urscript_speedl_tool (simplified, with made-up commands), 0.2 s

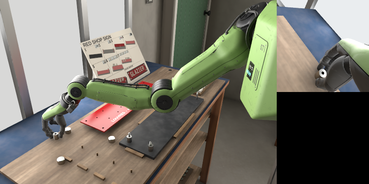R -300 549 728, 0 100 0, -99 0 13, 16, tips 15 32 124, 24 63 125, 6 61 125, -10 40 66. Base. Camera 579, 0 45 89, 100 -1 0

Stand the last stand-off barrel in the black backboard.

speedl(in_tool([0.000, 0.000, 0.000, 0.00, 0.00, 0.00]), a=5)
rq_move(235)
set_thumb([0.001, 0.016, 0.001])
set_index([0.000, -0.018, 0.000])
set_middle([0.000, -0.017, 0.000])
set_ring([0.000, 0.000, 0.000])
set_base([0.000, 0.000, 0.00])
